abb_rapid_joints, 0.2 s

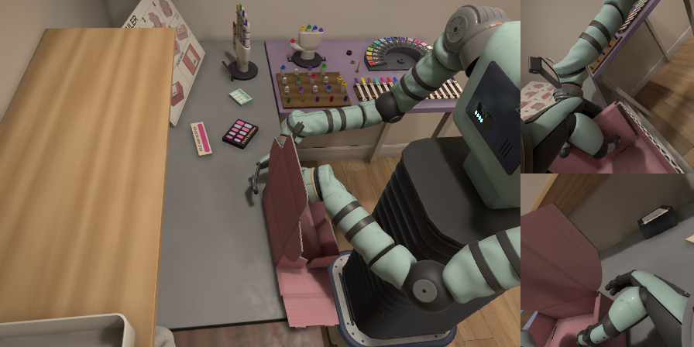R joints 14 16 -8 84 96 -54 35, 493 -99 67, -3 97 -22, 98 -2 -20, 73, tips 18 -5 104, 18 81 105, 4 81 105. L joints 46 11 -54 81 74 -68 -13, 409 -103 30, 6 -4 -100, -4 100 -5, 15, tips 15 -27 103, 18 -54 104, 3 -54 104. Torso joints 280. Base. Camera 625 475 837, -11 -62 -77, -99 11 5
T_ROB_R: MoveAbsJ [14.3,16.0,-7.9,84.4,96.0,-54.1,34.9], vmax, fine, tool0;
T_ROB_R: g_MoveTo 73.4;
T_ROB_R: Set_thumb [17.8,-5.4,103.8];
T_ROB_R: Set_index [17.8,80.5,105.4];
T_ROB_R: Set_middle [3.6,80.7,105.1];
T_ROB_L: MoveAbsJ [46.0,11.4,-53.6,81.2,74.3,-67.8,-12.5], vmax, fine, tool0;
T_ROB_L: g_MoveTo 14.8;
T_ROB_L: Set_thumb [14.7,-26.5,102.6];
T_ROB_L: Set_index [17.5,-53.6,103.9];
T_ROB_L: Set_middle [3.4,-54.2,103.8];
Set_torso [280.3];
Set_base [0.0,0.0,0.0];

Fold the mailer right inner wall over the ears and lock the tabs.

T_ROB_R: MoveAbsJ [13.9,14.7,-6.7,82.6,98.3,-53.9,29.1], vmax, fine, tool0;
T_ROB_R: g_MoveTo 70.0;
T_ROB_R: Set_thumb [-6.2,-1.4,100.8];
T_ROB_R: Set_index [17.8,80.8,105.4];
T_ROB_R: Set_middle [3.6,80.8,105.1];
T_ROB_L: MoveAbsJ [45.8,11.0,-53.8,79.7,74.4,-67.0,-14.0], vmax, fine, tool0;
T_ROB_L: g_MoveTo 0.3;
T_ROB_L: Set_thumb [15.7,-45.5,96.6];
T_ROB_L: Set_index [17.5,-41.6,100.9];
T_ROB_L: Set_middle [3.4,-49.2,102.8];
Set_torso [279.1];
Set_base [0.0,-0.1,0.0];
